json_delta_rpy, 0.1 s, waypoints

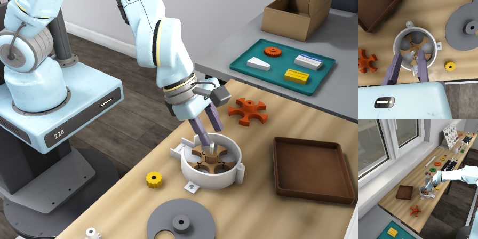R 627 -5 94, 53 2 -85, 2 -100 -1, 36. Camera 857 -409 518, -45 62 -64, 81 59 0

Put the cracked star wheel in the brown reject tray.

{"arm": {"position": {"x": 0.6, "y": 0.5, "z": -19.8}, "rotation": {"roll": 0.2, "pitch": -0.1, "yaw": -0.2}, "grip": 0.46}}
